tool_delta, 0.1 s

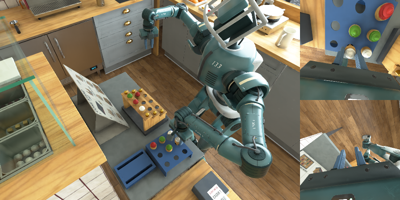R -17 748 1074, -1 100 0, 95 1 31, 29. L 130 870 463, 0 100 -1, -58 0 82, 32. Base. Camera 966, -1 77 64, 100 1 0

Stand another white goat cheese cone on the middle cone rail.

R500500500 L500501452500500500499 B500500500
